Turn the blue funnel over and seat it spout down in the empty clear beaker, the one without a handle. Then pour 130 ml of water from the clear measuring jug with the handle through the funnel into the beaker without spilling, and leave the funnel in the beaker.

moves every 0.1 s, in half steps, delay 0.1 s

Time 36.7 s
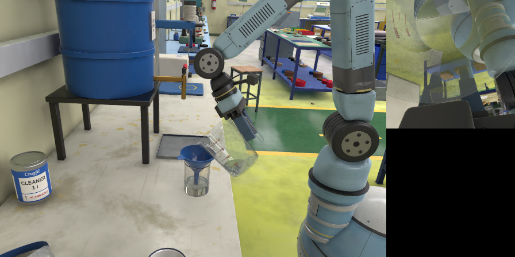C523 R538586448554582483528501596026e595471477

R429508455505480531500
R427514463503478531500
R426518471503478529500
R424524483501478529500
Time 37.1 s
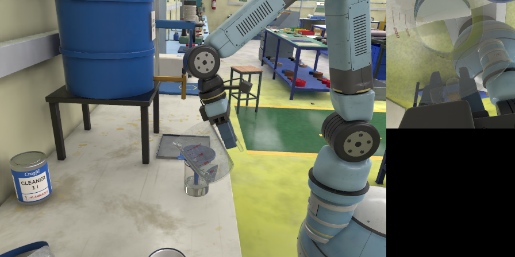C523 R523589440537592493512502599026e590473474

R425530489499476528500
R423536499499476528500
R422542507497474528500
R422548519497474528500
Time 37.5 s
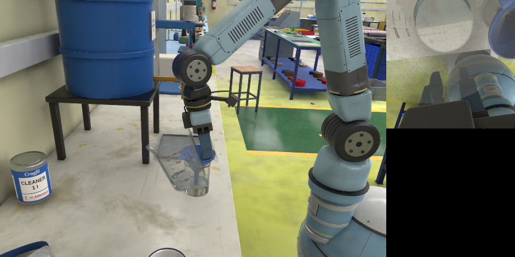C523 R507596438520598498495503600026e582475473

R421554525495474528500e453518516
R422558531495472528500
R421560533496472526500
R428558530496474524500
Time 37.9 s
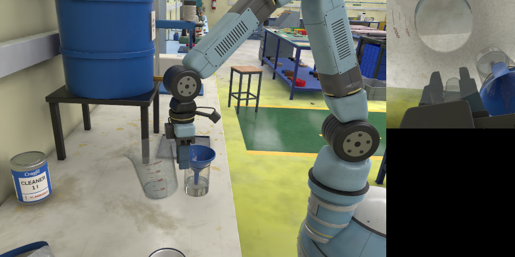C523 R491608443502600497475503597026e572479476

R432556529494476521500
R445552525495480519500
R458550519497484518500
R473546514498488514500
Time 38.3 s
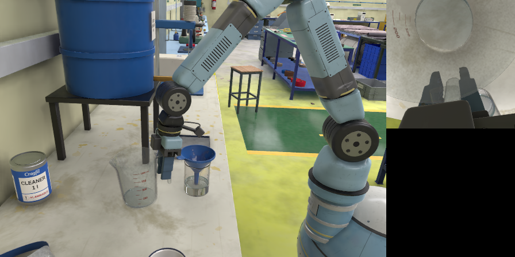C523 R478620448488599493459502591026e561484480

R484542507498492510500
R493532505499494506500
R500520502500496502521
hold
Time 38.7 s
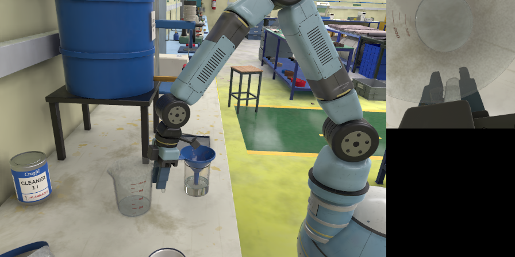C523 R475628449483598491454500589026e555488481

hold
hold
hold
hold
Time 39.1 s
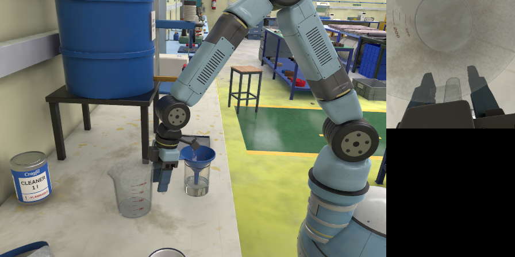C523 R475630450483598491453500588047e554489482

hold
hold
R504480501500500500540
R508458503500500500540
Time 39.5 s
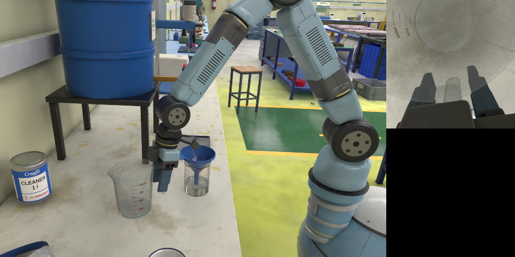C523 R475629450484598491453500588047e554489481

R511428504500500500540
R514408502500500500540
R515394495500500500537
R512390488
